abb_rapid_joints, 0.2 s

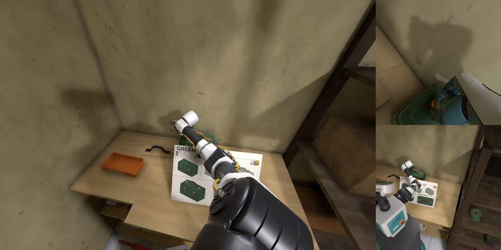R joints 24 44 60 20 -59 32, 474 -661 945, -1 0 -100, 68 -73 0, 5, tips 16 32 124, 15 61 126, 6 44 67, -10 40 59, -21 40 54. Torso joints 451. Base. Head -54 37. Camera 43 -79 1568, 46 -65 -60, -81 -58 0
MoveAbsJ [24.2,44.0,60.0,20.5,-59.1,31.8], vmax, fine, tool0;
g_MoveTo 5.1;
Set_thumb [15.5,32.4,124.2];
Set_index [15.3,60.8,126.1];
Set_middle [6.5,44.1,66.8];
Set_ring [-9.7,40.3,58.9];
Set_little [-21.3,40.0,53.6];
Set_torso [451.3];
Set_base [0.0,0.0,0.0];
Set_head [-54.5,36.7];

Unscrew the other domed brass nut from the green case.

MoveAbsJ [23.8,48.6,58.5,41.1,-54.6,3.7], vmax, fine, tool0;
g_MoveTo 0.0;
Set_thumb [16.0,45.9,120.0];
Set_index [18.4,43.3,120.0];
Set_middle [6.4,44.0,65.6];
Set_ring [-9.7,40.8,57.6];
Set_little [-21.0,40.4,53.0];
Set_base [0.1,0.1,0.0];
